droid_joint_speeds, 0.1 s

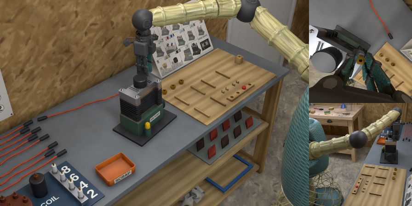R joints 113 24 80 80 -70 -94 -129, 832 -37 242, 0 -1 -100, 6 -100 1, 22. Torso joints 503. Camera 92 1217 1197, 38 -69 -62, -88 -48 -1

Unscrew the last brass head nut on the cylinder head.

[-0.09, 0.02, 0.15, 0.00, -0.10, -0.08, -1.31, 1.00, -0.001]
